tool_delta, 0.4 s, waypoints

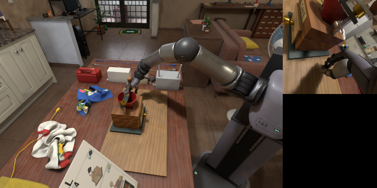R -60 576 670, 0 100 0, -89 0 -47, 11, tips 13 26 105, 20 50 105, 5 49 106, -8 34 52. Base. Camera 1501, -1 65 76, 100 1 0

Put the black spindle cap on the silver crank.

R500500400500500501489t501510497i499496499m500494497r500500498 B500500500
